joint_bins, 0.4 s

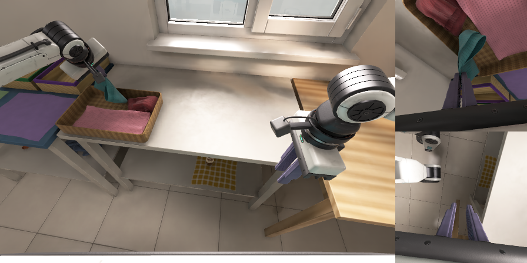R joints 94 60 -98 134 89 -86 -10, 325 -221 891, 0 0 -100, 99 -11 0, 24. L joints 81 44 -83 75 50 -65 -90, 711 369 927, 62 23 -76, -67 66 -35, 5. Torso joints 337. Base. Head 0 52. Camera 145 0 1298, 61 0 -79, 0 -100 0

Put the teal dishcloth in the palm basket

128 128 128 128 128 128 128 48 97 159 141 135 148 167 148 0 128 128 128 128 128 128
